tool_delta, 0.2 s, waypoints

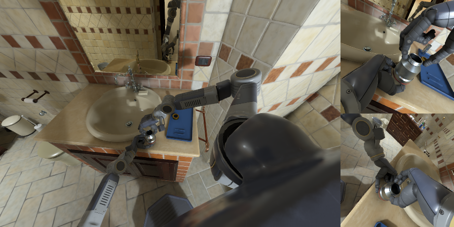R -118 557 353, 1 100 0, -100 1 2, 44, tips 15 17 124, 23 76 125, 6 77 125, -10 40 66, -21 40 59. L -131 643 348, 77 50 40, 46 0 -89, 33, tips 15 -13 124, 15 -77 125, 7 -45 63, -10 -43 56, -22 -42 51. Base. Head -35 48. Camera 670, 0 75 67, 100 0 0

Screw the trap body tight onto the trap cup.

R501501500499500473501t500500500m500500500r500500500l500499501 L500500500500500500485t504468493i504531491m500500500r500500500l500500500 B500500500
